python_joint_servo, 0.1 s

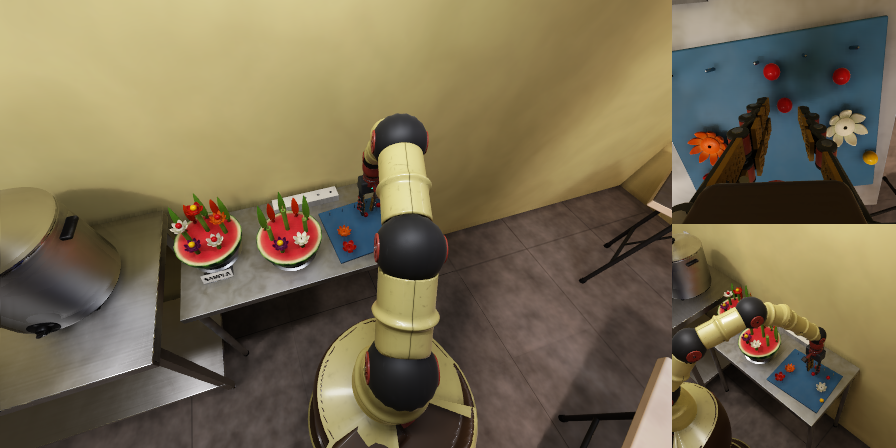R joints 38 42 27 70 1 40 -18, 566 -422 67, 1 1 -100, -36 -93 -1, 33. Torso joints 299. Camera 38 139 983, 47 -36 -81, -60 -80 0
arm.servo_j([0.672, 0.738, 0.472, 1.223, 0.012, 0.701, -0.314])
arm.gripper.move(0.033)
torso.move(0.299)

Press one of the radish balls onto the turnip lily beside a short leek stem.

arm.servo_j([0.671, 0.743, 0.473, 1.219, 0.001, 0.693, -0.304])
